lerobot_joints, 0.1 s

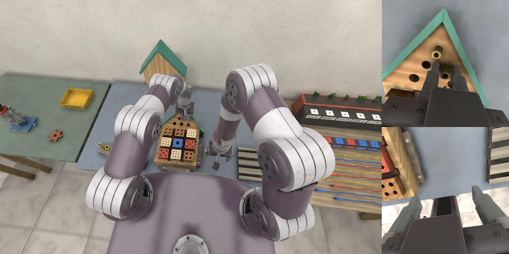R joints -24 28 47 108 0 -3 24, 298 -82 977, 0 0 -100, 0 -100 0, 94. L joints -11 70 20 55 -1 34 12, 542 98 912, 0 1 -100, 0 -100 -1, 24. Torso joints 902. Base. Camera 9 7 1760, 49 5 -87, 11 -99 0
{"right_j1.pos": -24.3, "right_j2.pos": 27.8, "right_j3.pos": 47.1, "right_j4.pos": 107.7, "right_j5.pos": 0.1, "right_j6.pos": -2.7, "right_j7.pos": 24.2, "right_grip.pos": 99, "left_j1.pos": -11.0, "left_j2.pos": 70.4, "left_j3.pos": 20.3, "left_j4.pos": 55.4, "left_j5.pos": -1.0, "left_j6.pos": 33.7, "left_j7.pos": 11.6, "left_grip.pos": 26, "t1.pos": 901.9, "forward.pos": 0.0, "left.pos": 0.0, "turn_left.pos": 0.0}

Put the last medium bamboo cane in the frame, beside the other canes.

{"right_j1.pos": -24.3, "right_j2.pos": 27.8, "right_j3.pos": 47.1, "right_j4.pos": 107.7, "right_j5.pos": 0.1, "right_j6.pos": -2.8, "right_j7.pos": 24.2, "right_grip.pos": 99, "left_j1.pos": -11.1, "left_j2.pos": 68.2, "left_j3.pos": 20.7, "left_j4.pos": 56.9, "left_j5.pos": -1.0, "left_j6.pos": 33.9, "left_j7.pos": 11.6, "left_grip.pos": 26, "t1.pos": 901.9, "forward.pos": 0.0, "left.pos": 0.1, "turn_left.pos": 0.0}
